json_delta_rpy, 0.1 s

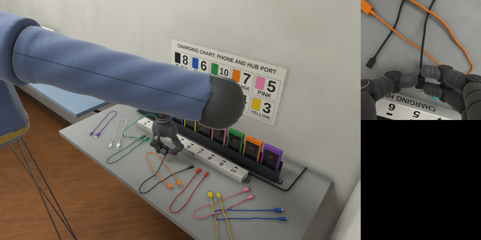R 627 -252 901, 10 0 -100, -37 93 -4, 6, tips 0 -17 158, 15 8 161, -15 14 160. Base. Camera 39 -950 1661, 58 61 -54, 73 -69 1

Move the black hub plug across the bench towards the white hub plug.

{"arm": {"position": {"x": -9.2, "y": 7.8, "z": 0.4}, "rotation": {"roll": 0.5, "pitch": 0.0, "yaw": 10.5}, "grip": 0.00}}
